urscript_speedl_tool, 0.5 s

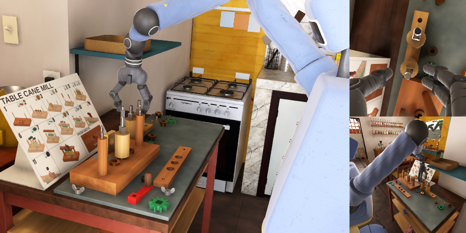R -144 419 1311, -5 99 15, 98 8 -16, 63, tips 0 -43 176, 15 42 178, -15 42 178. Base. Camera 573, 2 32 95, 100 -6 0

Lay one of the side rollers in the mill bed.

speedl(in_tool([-0.003, 0.003, 0.084, 0.00, 0.00, 0.02]), a=5)
rq_move(149)
set_thumb([0.000, 0.000, 0.000])
set_index([0.000, 0.000, 0.000])
set_middle([0.000, 0.000, 0.000])
set_base([0.000, 0.000, 0.000])
